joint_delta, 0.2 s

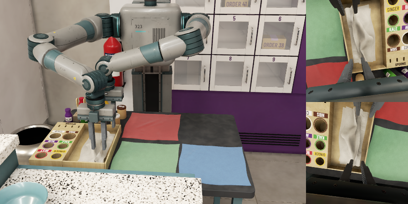R joints 89 30 -100 84 90 -80 -122, 682 -187 77, 0 -2 -100, 8 100 -2, 30. L joints 94 -7 -106 88 -85 73 89, 509 -174 78, -1 -2 -100, -8 -100 2, 30. Torso joints 714. Base. Camera 1724 40 731, -91 -2 -41, -2 100 -1

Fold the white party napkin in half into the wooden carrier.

R467503495489480533491500 L472483473478475483502500 T501 B500500500
